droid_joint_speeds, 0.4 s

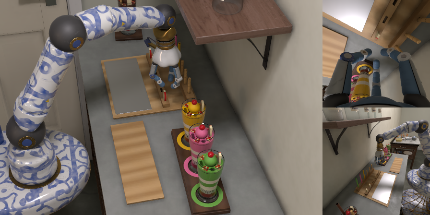R joints -1 22 24 89 -12 68 28, 519 156 962, 7 -1 -100, 100 0 7, 25, tips 0 -21 147, 18 10 146, -18 11 147. Torso joints 423. Base. Camera 207 -1151 2053, 16 73 -67, 98 -21 0

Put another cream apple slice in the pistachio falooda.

[-0.13, 0.27, -0.01, -0.08, -0.03, -0.03, 0.10, 0.82, 0.000, 0.000, 0.000, 0.000, 0.000, 0.000, 0.000, 0.000, 0.000, 0.000, 0.000, 0.000, 0.000]
